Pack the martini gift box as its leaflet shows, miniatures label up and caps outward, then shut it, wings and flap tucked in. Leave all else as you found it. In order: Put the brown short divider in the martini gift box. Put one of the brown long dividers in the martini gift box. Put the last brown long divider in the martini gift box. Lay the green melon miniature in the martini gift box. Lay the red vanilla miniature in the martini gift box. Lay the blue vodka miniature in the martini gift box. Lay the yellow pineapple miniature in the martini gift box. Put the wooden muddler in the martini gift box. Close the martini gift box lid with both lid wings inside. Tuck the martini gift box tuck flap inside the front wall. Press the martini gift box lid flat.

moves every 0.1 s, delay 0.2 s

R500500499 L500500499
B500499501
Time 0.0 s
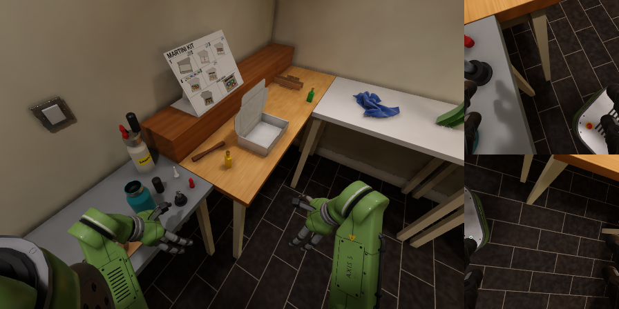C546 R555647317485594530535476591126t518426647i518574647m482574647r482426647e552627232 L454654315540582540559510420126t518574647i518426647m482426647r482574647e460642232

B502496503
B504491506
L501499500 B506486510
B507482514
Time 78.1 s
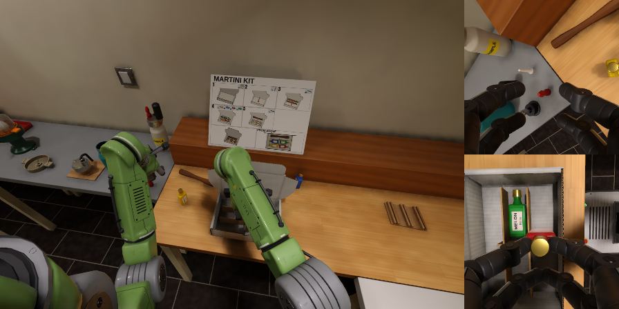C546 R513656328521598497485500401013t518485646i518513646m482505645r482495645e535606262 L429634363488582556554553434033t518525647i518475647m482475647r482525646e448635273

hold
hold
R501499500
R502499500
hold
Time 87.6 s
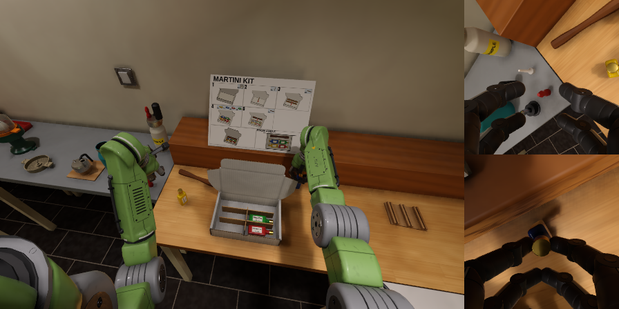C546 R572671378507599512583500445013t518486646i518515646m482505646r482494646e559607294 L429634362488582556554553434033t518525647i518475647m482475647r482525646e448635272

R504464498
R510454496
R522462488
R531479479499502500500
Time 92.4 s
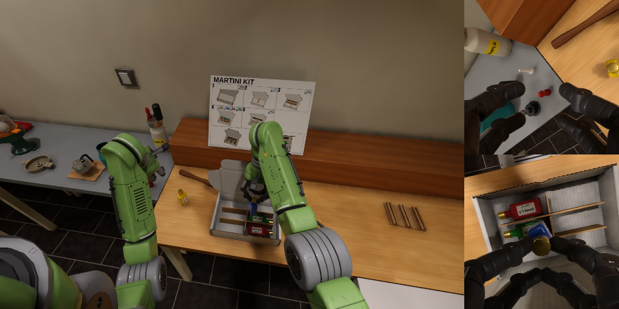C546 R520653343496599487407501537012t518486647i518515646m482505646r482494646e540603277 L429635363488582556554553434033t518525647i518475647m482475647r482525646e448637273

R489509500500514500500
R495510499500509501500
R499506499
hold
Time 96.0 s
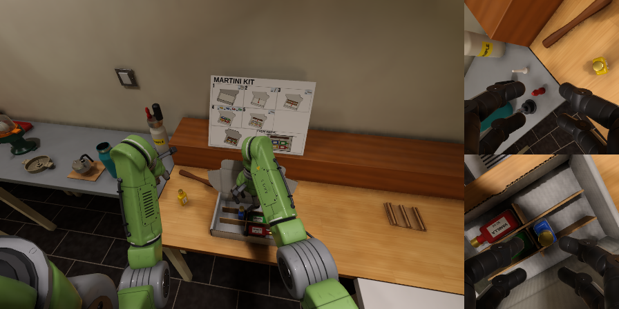C546 R514662342492599491421500562034t518475647i518525646m482525646r482475646e539615275 L436635358485584553548553430033t518525647i518475647m482475647r482525646e451637270

R555487491507500494500 L548499468490508511500
R557492492507500493500 L548500469489508510500
R557494493507500493500 L548502472489507510500
R557494493507500494500 L550505475489508510500
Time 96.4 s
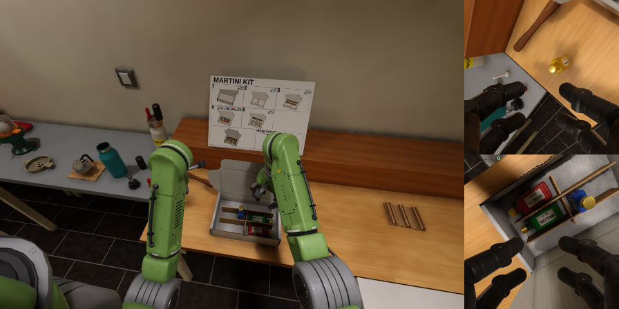C546 R531653340499600501421498562034t518475647i518525646m482525646r482475646e545613267 L452635347478587544533550420033t518525647i518475647m482475647r482525647e457633264

R558493492507500494500 L551511482488508509500
R558493492508500493500 L551517491488508509500
R557493492508500493500 L551522498488508509500
R557494492507500493500 L551524503489508508500
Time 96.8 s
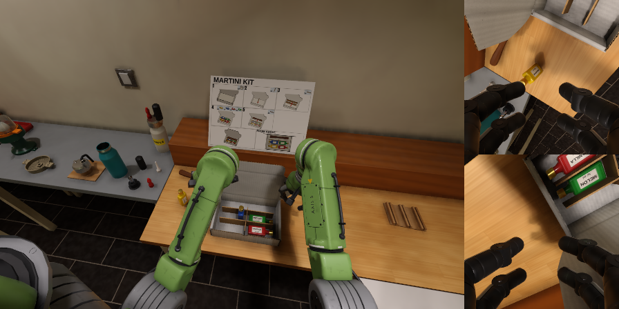C546 R558649338507599514421497561034t518475647i518525646m482525646r482475646e551616259 L476639336468589531515538409033t518525647i518475647m482475647r482525647e462624260

R557494493507500493500 L551525505489508507500
R557493493508500494500 L550525505488509507500
R556493492508501494500e509500488 L549527505487509507500
R556493491508501493500e508499489 L547529505488508506500
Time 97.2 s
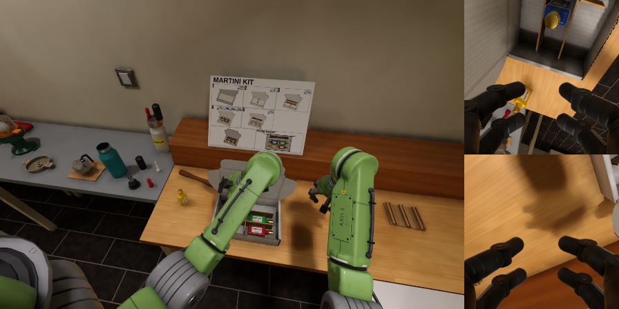C546 R582647335516596525421497561034t518475647i518525646m482525646r482475646e556619252 L497649337459589520500522403033t518525647i518475647m482475647r482525647e473617268

R555493492508500493500 L536534504489507505500e531494522
R555493492508500494500 L519542504491507503500
R547492493507500494500 L506538503494505501500
R533495494505501495500 L498527502
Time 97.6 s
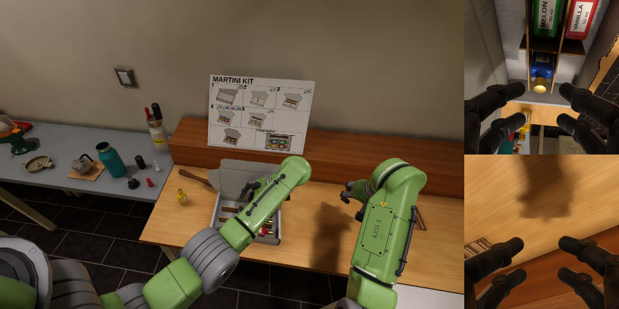C546 R606643333523591536421497561034t518475647i518525646m482525646r482475646e559620248 L513662339450586509488504401033t518525647i518475647m482475647r482525647e488613279

R518496497503501497500 L496513501
R506497498
hold
hold
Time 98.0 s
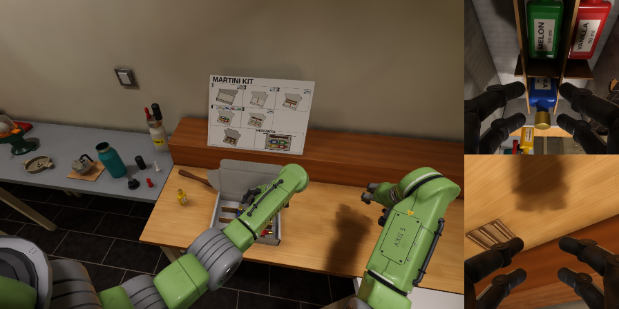C546 R619642331528587541421497561034t518475647i518525646m482525646r482475646e562621248 L513672340450586507485500401033t518525647i518475647m482475647r482525647e490617281

hold
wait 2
R497499500 L498499500
hold
L498499499
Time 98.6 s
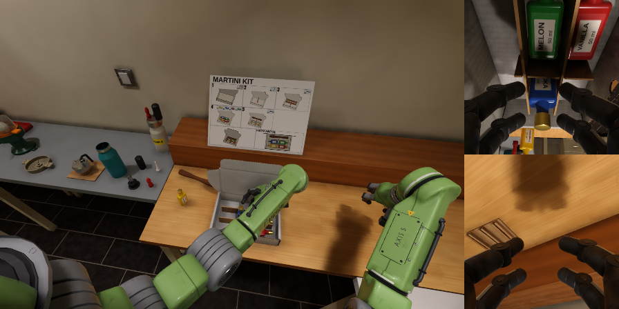C546 R619642331528587541421497561034t518475647i518525646m482525646r482475646e563621248 L513672340451587508485500401033t518525647i518475647m482475647r482525647e490618281

hold
hold
L496499499t500498500i500501500m500501500r500499500
L494499499t500495500i500505500m500505500r500495500
R498499499 Lt500495500
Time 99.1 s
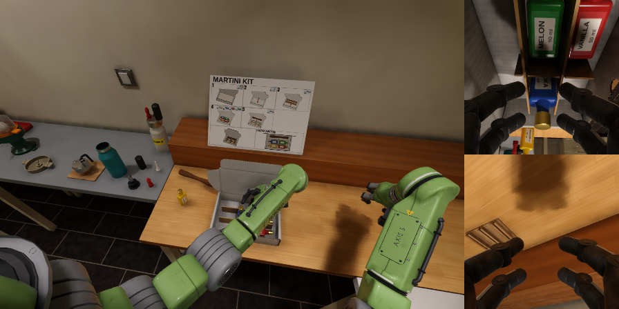C546 R619642331528587541421497561034t518475647i518525646m482525646r482475646e563621248 L513672340451587508485500401033t518525647i518475647m482475647r482525647e490618281

L497499499t500495500i500505500m500505500r500495500
Lt500495500i500505500m500505500r500495500
Lt500495500i500505500m500505500r500495500
Lt500495500i500505500m500505500r500495500
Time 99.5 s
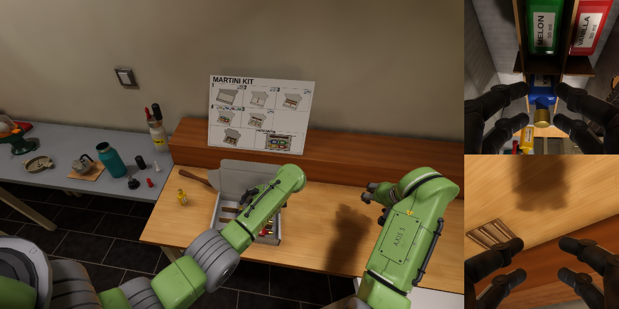C546 R619642331528587541421497561034t518475647i518525646m482525646r482475646e563621248 L512672340451587508485500401024t518519647i518480647m482480647r482520646e489618280

Lt500495500i500505500m500505500r500495500
Lt500495500i500505500m500505500r500499500
Lt500495500i500505500m500500499
Lt500495500i500505500m500500499r500500499
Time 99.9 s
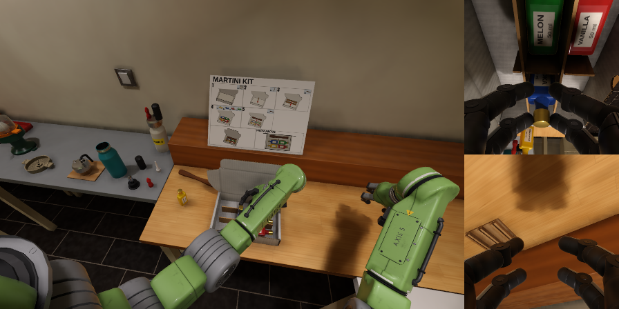C546 R619642331528587541421497561034t518475647i518525646m482525646r482475646e563621248 L512672340451587508485500401012t518513647i518485647m482484647r482516647e488618280

Lt500495500i500505500
Lt500495500i500505500
Li500505500
Lt500497498i500505497m500505498r500494498
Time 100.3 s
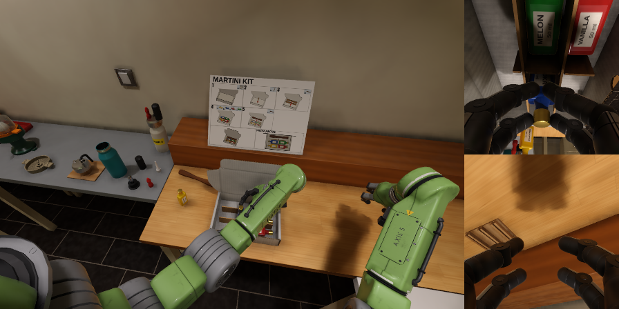C546 R619642331528587541421497561034t518475647i518525646m482525646r482475646e563621248 L512672340451587508485500401000t518507647i518491647m482484646r482517647e489618280

Lt500498498
Li500504497
L498499499500500499500
L494498500499500493500
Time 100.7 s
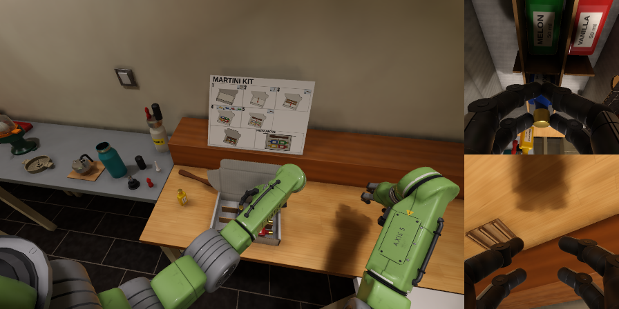C546 R619642331528587541421497561034t518475647i518525646m482525646r482475646e563621248 L512672340451587508485500401000t518506646i518493646m482485646r482516646e488618280

L490497501497500486500
L486497502497500482500
L483497502497500481500m500504499
L482498502497500481500e474510495
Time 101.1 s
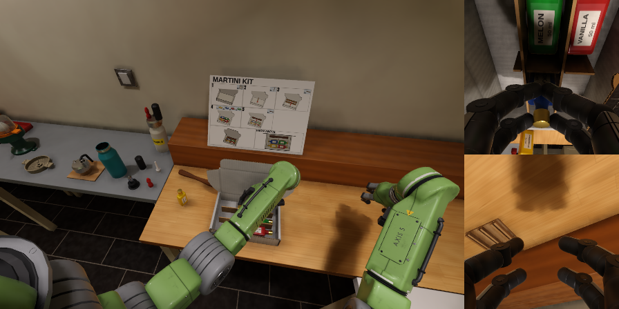C546 R619642331528587541421497561034t518475647i518525646m482525646r482475646e562621248 L510672340459591506485500401000t518506646i518493646m482485646r482515646e484620279

L483500502497500481500r500496499e475508494
L483501502497499482500e477509494
Re501500501 L483502501497500482500e478512495
L483503502497500481500
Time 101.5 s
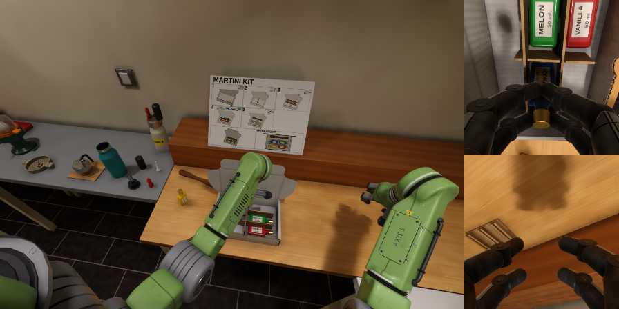C546 R619642331528587541421497561034t518475647i518525646m482525646r482475646e563622248 L505671341483598503485500401000t518506646i518493646m482485646r482515646e473625276

L484504502497500481500
L487505501497500481500
L491506500497500482500
L493507500497500482500
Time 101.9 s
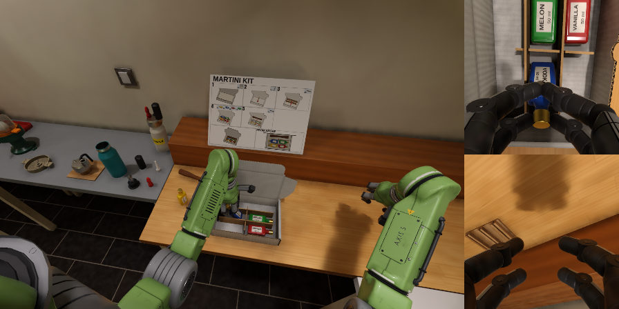C546 R619641331528587541421497561034t518475647i518525646m482525646r482475646e563621248 L499672342514599498486500401000t518506646i518493646m482485646r482515646e464629274

L494507500497500483500
L497507499499500489500
L499507499500500496500
L500505499
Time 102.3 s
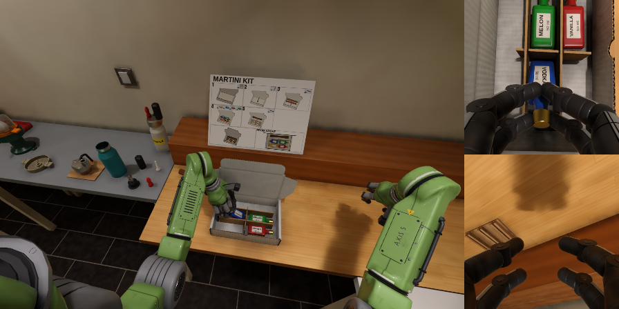C546 R619641331528587541421497561034t518475647i518525646m482525646r482475646e563621248 L497674343536593494485500401000t518506646i518493646m482485646r482515646e458633272

hold
hold
hold
hold
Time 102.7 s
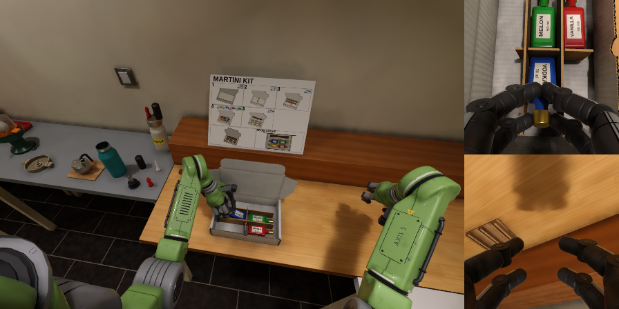C546 R619641331528587541421497561034t518475647i518525646m482525646r482475646e563621248 L497676343542590494485500401000t518506646i518493646m482485646r482515646e458635272

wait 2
Lt500500499i500501499m500503499r500497499
L499498499t500509500i500493500m500497500r500503500
Lt500517501i500485501m500492501r500508501
L499498499t500517501i500483501m500491500r500509500
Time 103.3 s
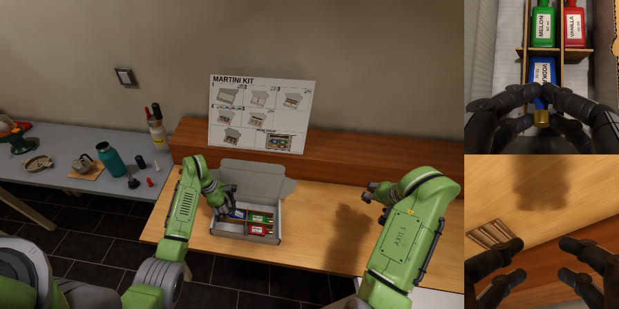C546 R619641331528587541421497561034t518475647i518525646m482525646r482475646e563621248 L497676343542591494485500401000t518506646i518492646m482485646r482516646e458635272

L500498499m500492500
L500496499t500505500m500496500r500504500
L498489499500500501500
L496481499501501502500
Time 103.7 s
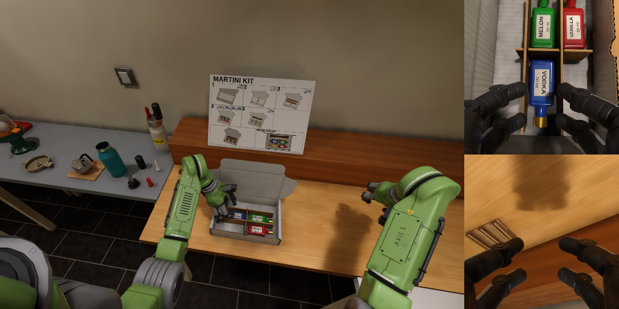C546 R619641331528587541421497561034t518475647i518525646m482525646r482475646e563621248 L496676343542591494485500401030t518523647i518477647m482477646r482523646e458634272

L493473498505503507500
L490470496508505513500
L485472494509506515500
L480477492508506516500
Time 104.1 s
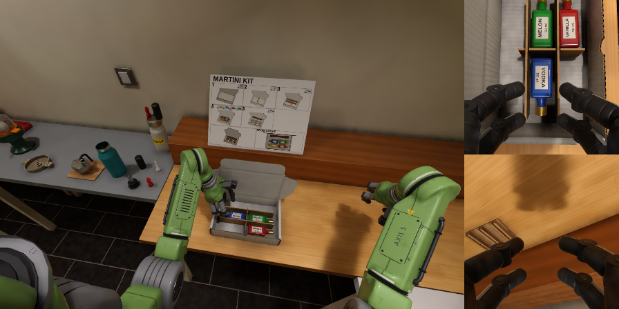C546 R619641331528587541421497561034t518475647i518525646m482525646r482475646e563621248 L494667342535594497483504402034t518525647i518475647m482475646r482525647e458632272

L475484490508506516500
L472489489508507517500
L470493490507507517500
L469495494507506517500
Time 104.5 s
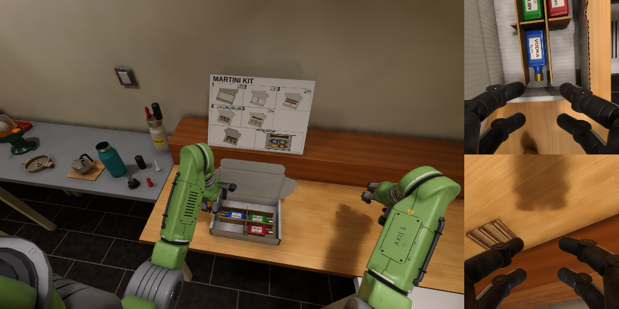C546 R619641331528587541421497561034t518475647i518525646m482525646r482475646e563621248 L485659339514599507473511404034t518525647i518475647m482475647r482525647e459627267

L469496501506506518500
L471497508506507518500
L473499514506507518500
L476500519506506518500
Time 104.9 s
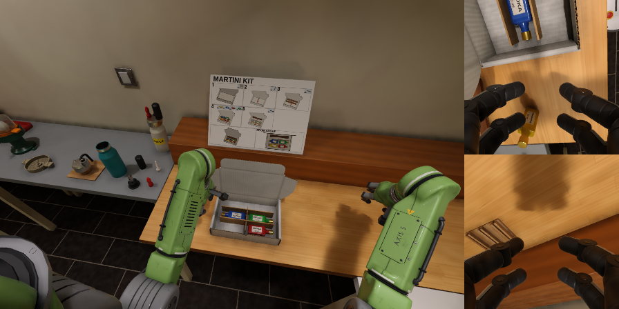C546 R619641332528587541421497561034t518475647i518525646m482525646r482475646e563621248 L472657339491598517461512409034t518525647i518475647m482475647r482525647e458625261

L478500522505506518500e504499507
L479502523505506518500
L480506522505506518500
L481510520505505517500
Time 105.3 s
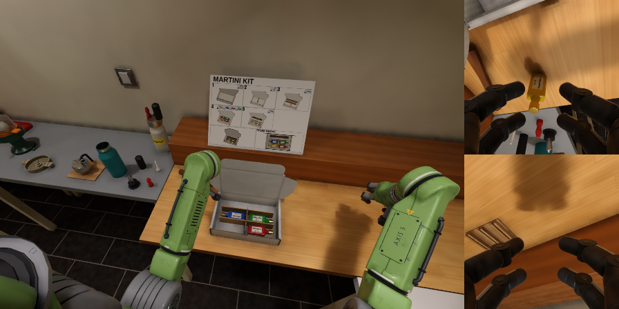C546 R619641332528587541421497561034t518475647i518525646m482525646r482475646e563621248 L462657346471592524451508413034t518525647i518475647m482475647r482525647e459626262

L486513515504504512500
L491514508502502506500
L496509503501501503500
hold
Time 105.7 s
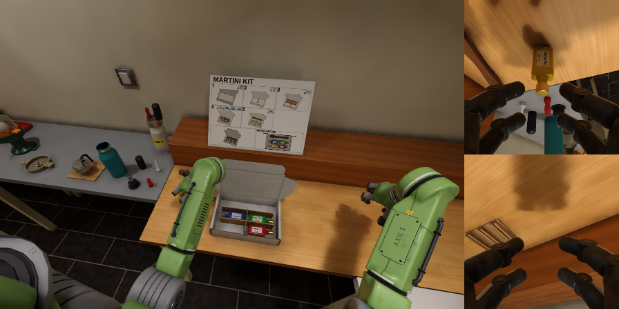C546 R619642331528587541421497561034t518475647i518525646m482525646r482475646e563621248 L454662355453582532444500417034t518525647i518475647m482475647r482525647e460629264

hold
hold
hold
L499500499
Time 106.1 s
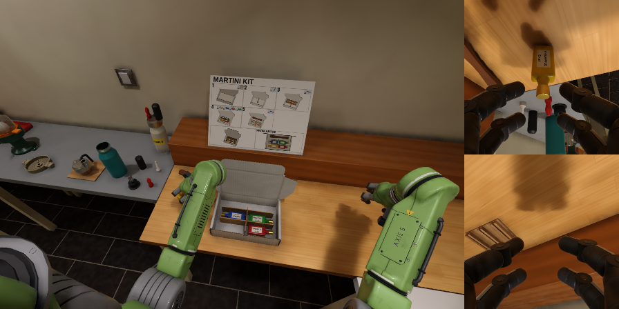C546 R619642331528587541421497561034t518475647i518525646m482525646r482475646e563621248 L453663356451581533444500417034t518525647i518475647m482475647r482525647e460630264

hold
L499500498
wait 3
L498506500
L496513501
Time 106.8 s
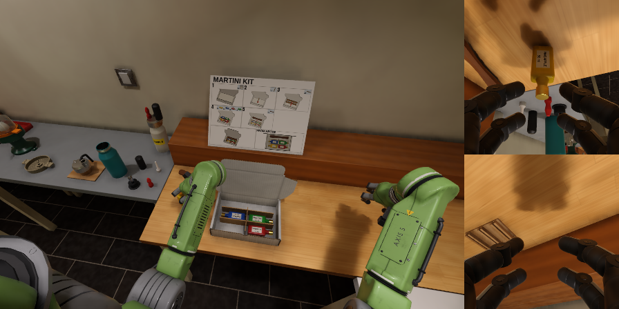C546 R619642331528587541421497561034t518475647i518525646m482525646r482475646e563621248 L453663355451581533444500417034t518525647i518475647m482475646r482525647e460630264

L493519502500501499500
L493521503
L494518503
L496513501
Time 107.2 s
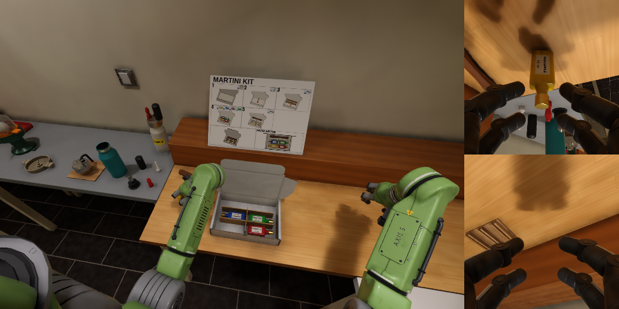C546 R619642331528587541421497561034t518475647i518525646m482525646r482475646e563621248 L452668356452581533443500418034t518525647i518475647m482475647r482525647e459632263

L498506500
hold
hold
L499500499
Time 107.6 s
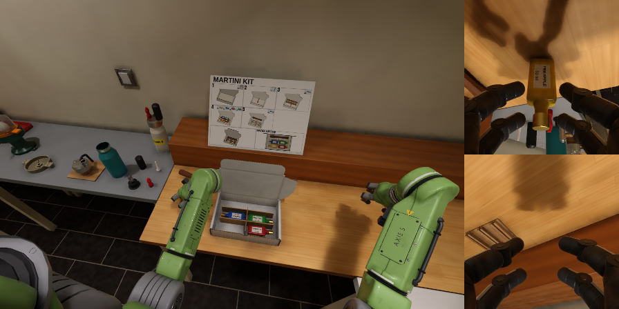C546 R619642331528587541421497561034t518475647i518525646m482525646r482475646e563621248 L450674357452581533443500418034t518525647i518475647m482475647r482525647e459634263

L499500499t500497500i500503500m500503500r500497500
Lt500494500i500505500m500505500r500495500
Li500505500r500495500
Lt500494500i500505500m500505500r500495500
Lt500494500i500505500m500505500r500495500
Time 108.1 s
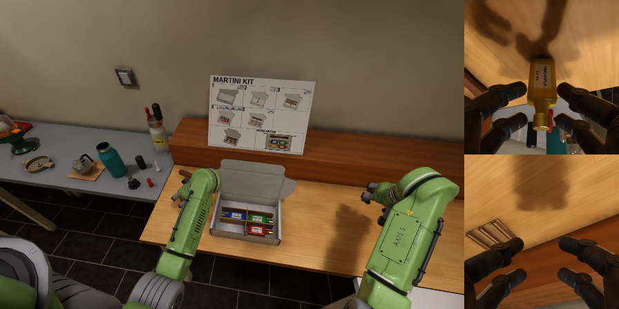C546 R619642331528587541421497561034t518475647i518525646m482525646r482475646e563621248 L450674357452581533443500418027t518521647i518478647m482478647r482522647e459634263

Lt500495500i500505500m500505500r500495500
Lt500495500i500505500m500505500r500495500
Lt500495500i500505500m500505500r500495500
Lt500495500i500505500m500501500r500499500
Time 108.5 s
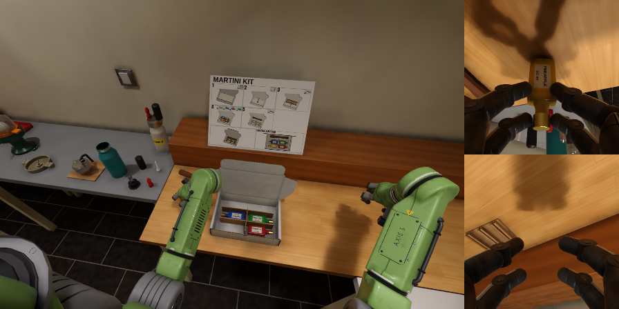C546 R619642331528587541421497561034t518475647i518525646m482525646r482475646e563621248 L450674357452581533443500418015t518515647i518483647m482483647r482517647e459634263

Lt500495500i500505500
Lt500495500i500505500m500500499r500500499
Lt500495500i500505500
Li500505500
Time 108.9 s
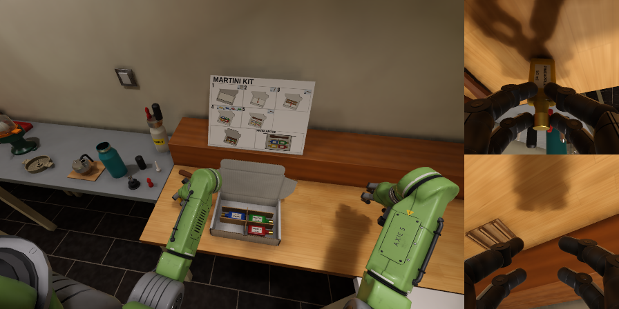C546 R619642331528587541421497561034t518475647i518525646m482525646r482475646e563621248 L450674357452581533443500418004t518509647i518489647m482484647r482516647e459634263

Lt500499499i500502499m500502499r500498499
L500498499t500496498i500507497m500507498r500492498
L500491499
L500481499501498500500t500497499i500504498m500505499r500494499
L503467498500495500500r500495498
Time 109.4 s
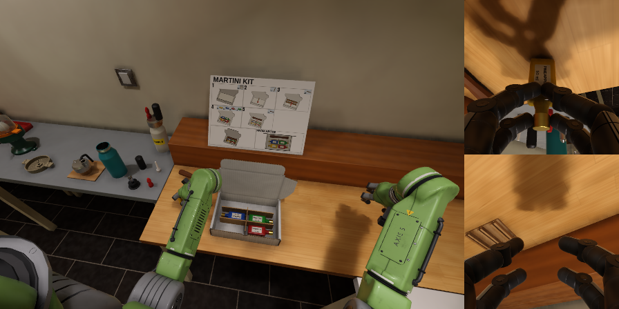C546 R619642331528587541421497561034t518475647i518525646m482525646r482475646e563621248 L450674357452581533443500418000t518506647i518492647m482484646r482516646e459634263

L509459495500493501500
L523463490500492500500m500505498
L535474484500491500500
Re500501501 L542486480499491500500e516483505
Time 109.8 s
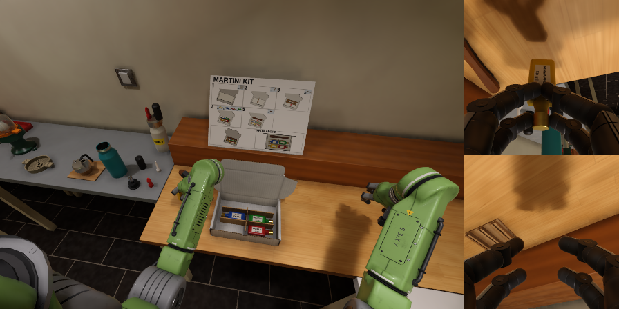C546 R619642331528587541421497561034t518475647i518525646m482525646r482475646e563621248 L451664357451581531447500415000t518505647i518492646m482484647r482515647e460630266

L546494477499491500500
L547498476500491500500
L546500477500491500500
L546499477500491500500
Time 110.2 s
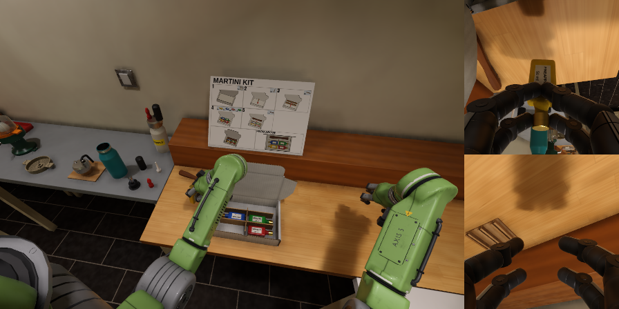C546 R619643331528587541421497561034t518475647i518525646m482525646r482475646e563622248 L468656349447581524459500409000t518505647i518492646m482485646r482515646e466624268

L546499477499492500500
L546498477499492499500
L546499477500491499500
L545502477500491499500
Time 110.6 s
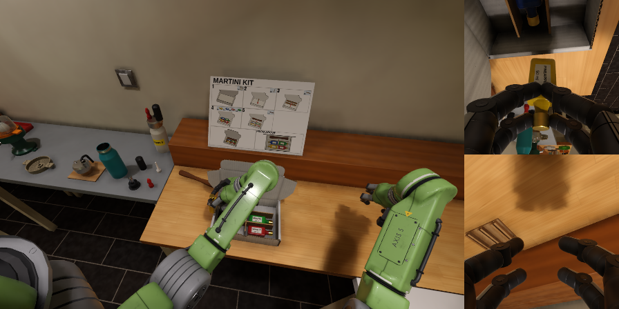C546 R619643331528587541421497561034t518475647i518525646m482525646r482475646e563622248 L488656339444581518470500405000t518505647i518492646m482485646r482515646e475619270

L542505478500492500500
L529509485499494499500
L514512492499496499500
L504509496
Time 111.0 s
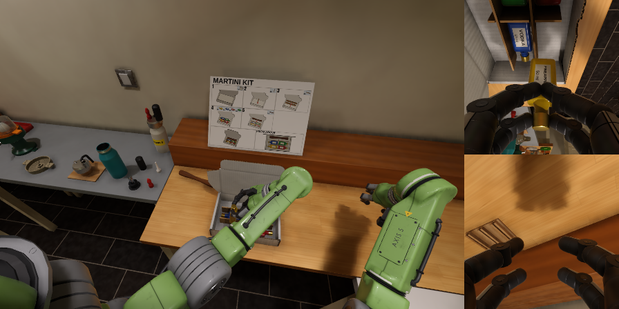C546 R619643331528587541421497561034t518475647i518525646m482525646r482475646e563622248 L507657330442580511482501402000t518505647i518492646m482485646r482515646e485608273

Lt500498498
L498500499
hold
hold
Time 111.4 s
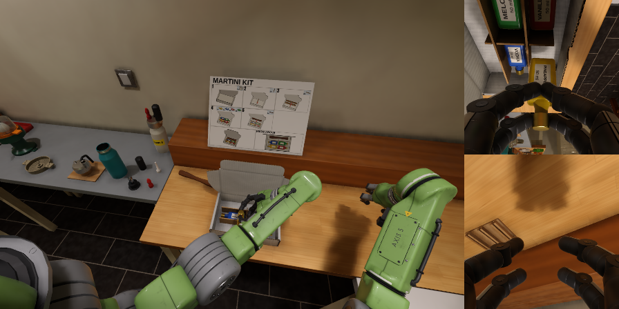C546 R619643331528587541421497561034t518475647i518525646m482525646r482475646e562622248 L511660328442581508486500401000t518505646i518492646m482485646r482515646e488608274

hold
hold
hold
hold
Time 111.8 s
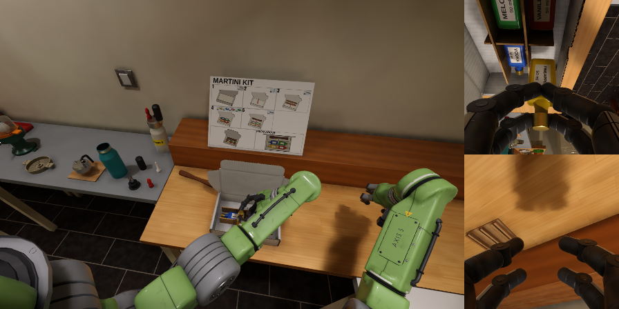C546 R619643331528587541421497561034t518475647i518525646m482525646r482475646e563622248 L511661328442581508486500401000t518506646i518493646m482485646r482515646e488608274

hold
hold
Re500501501 L499507499e500500500
L499515500e500506500
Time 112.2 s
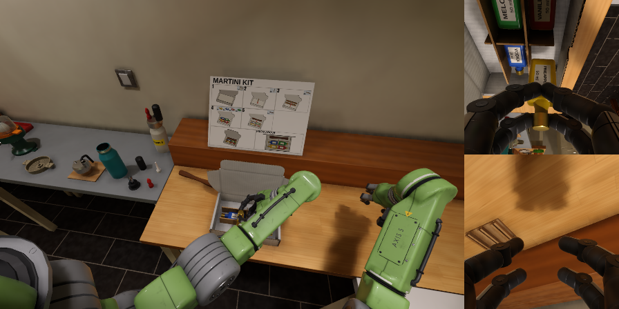C546 R619643331528587541421497561034t518475647i518525646m482525646r482475646e563622248 L511661328442581508486500401000t518506646i518493646m482485646r482515646e488608274

L499524500501501500500
L499528499
L499524498
L498515499500500498500
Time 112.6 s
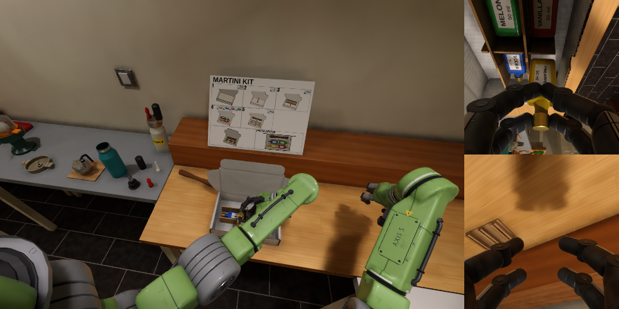C546 R619642331528587541421497561034t518475647i518525646m482525646r482475646e563622248 L511666329442581509485500401000t518506646i518493646m482485646r482515646e488610274

L493505500499500492500
L487498501498500486500
L484495501497500482500
L483496501497500481500
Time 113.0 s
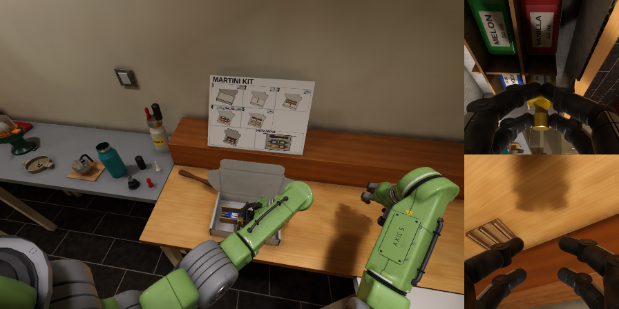C546 R619642331528587541421497561034t518475647i518525646m482525646r482475646e563622248 L510673328445583508485500401000t518506646i518493646m482485646r482515646e486617273

L483497502497500481500
L484499502497500482500
L484500502497500482500
L483501502497500482500e478509491
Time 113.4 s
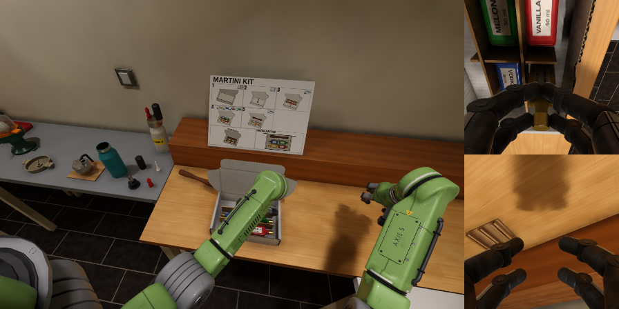C546 R619642331528587541421497561034t518475647i518525646m482525646r482475646e563622248 L505672329466594505485500401000t518506646i518493646m482485646r482515646e474623268

L483503501497500482500
L484504501497500481500i500503499
L487505501497500481500
L491505501497500481500
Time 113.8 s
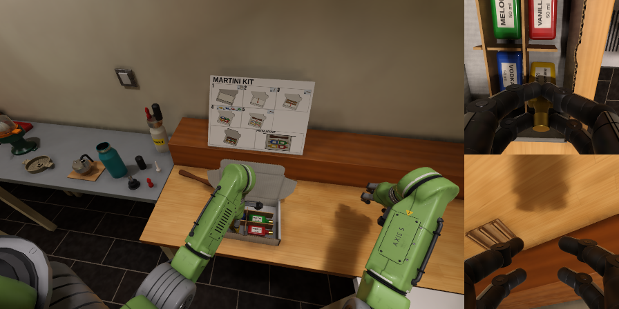C546 R619642331528587541421497561034t518475647i518525646m482525646r482475646e563622249 L499673330496600501485500401000t518506646i518493646m482485646r482515646e464627264

L493506500497500482500
L495507500497500482500
L496507500498500484500
L497507500498500487500
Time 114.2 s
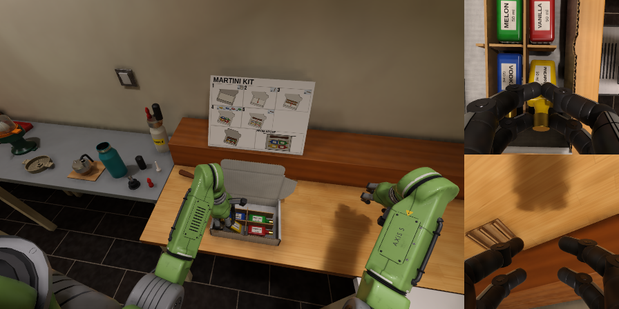C546 R619642331528587541421497561034t518475647i518525646m482525646r482475646e563622248 L496675331524597496485500401000t518506646i518493646m482485646r482515646e459632261

L498504499499500492500
hold
hold
hold
